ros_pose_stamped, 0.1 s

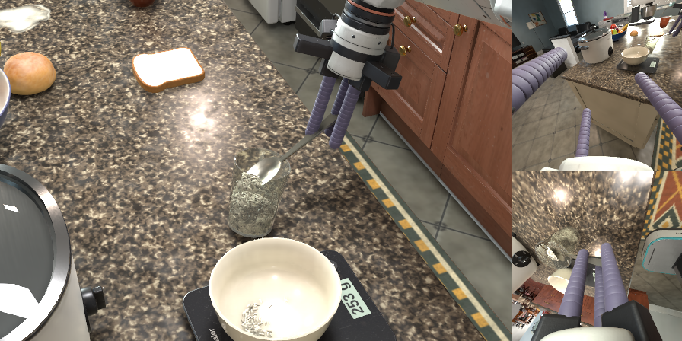R 505 -615 112, 32 10 -94, -71 -63 -31, 24. L 609 32 229, 57 -81 -12, -82 -57 0, 116. Camera 902 75 735, -29 -69 -66, -92 38 1
right_pose: {position: {x: 0.5053, y: -0.6152, z: 0.1122}, orientation: {x: -0.895, y: 0.412, z: -0.123, w: 0.115}}
right_gripper: {position: 0.0243}
left_pose: {position: {x: 0.6086, y: 0.0320, z: 0.2291}, orientation: {x: 0.664, y: -0.347, z: 0.587, w: 0.306}}
left_gripper: {position: 0.1160}

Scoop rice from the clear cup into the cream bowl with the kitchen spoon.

right_pose: {position: {x: 0.5087, y: -0.6153, z: 0.1098}, orientation: {x: -0.893, y: 0.394, z: -0.183, w: 0.118}}
right_gripper: {position: 0.0000}
left_pose: {position: {x: 0.6088, y: 0.0319, z: 0.2289}, orientation: {x: 0.664, y: -0.347, z: 0.588, w: 0.306}}
